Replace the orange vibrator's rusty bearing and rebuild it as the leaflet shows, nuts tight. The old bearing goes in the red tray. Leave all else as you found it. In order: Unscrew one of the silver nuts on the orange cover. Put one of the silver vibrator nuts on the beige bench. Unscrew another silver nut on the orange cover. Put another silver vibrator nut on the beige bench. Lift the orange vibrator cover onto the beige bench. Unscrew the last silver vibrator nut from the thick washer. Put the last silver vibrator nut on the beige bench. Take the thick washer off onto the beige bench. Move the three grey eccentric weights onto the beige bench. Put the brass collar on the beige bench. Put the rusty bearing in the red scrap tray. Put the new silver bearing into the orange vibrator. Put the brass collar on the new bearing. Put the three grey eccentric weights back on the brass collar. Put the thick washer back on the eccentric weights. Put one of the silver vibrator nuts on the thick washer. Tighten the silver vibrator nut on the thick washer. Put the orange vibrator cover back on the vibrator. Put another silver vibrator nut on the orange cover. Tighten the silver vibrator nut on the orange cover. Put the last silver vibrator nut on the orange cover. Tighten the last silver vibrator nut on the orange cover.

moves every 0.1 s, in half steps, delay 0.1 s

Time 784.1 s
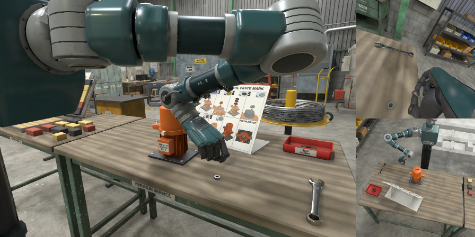C514 R517560379517598513557501418005t518532606i518560608m506545563r490543556l478542551e542485338

R409438532500528500500
R414438538500528500500e461404616
R421434546498530501500e449372610
R426430554498532501500e447398583
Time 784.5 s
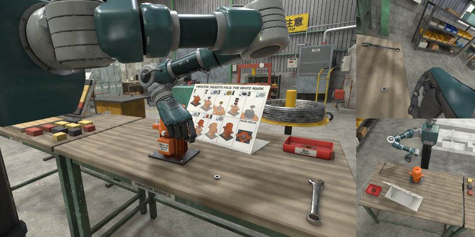C514 R499547385520598509540500409005t518532606i518560608m506545563r490543556l478542551e538474362

R429432559500532503500e456444560
R440432566501532502500e459454550
R449434574501530502500e452442545
R455436580501530502500e449446542
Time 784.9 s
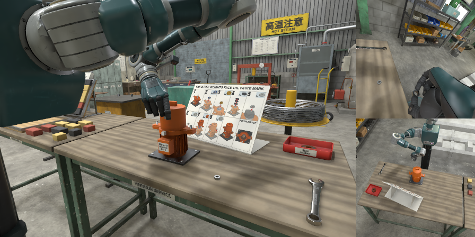C514 R486532398522598504518500402005t518532606i518560608m506545563r490543556l478542551e528457377

R461436585501530502500e456464537
R468438587500530503500e451464535
R477438587500528500500e446460535
R479442590502526499500e447474539
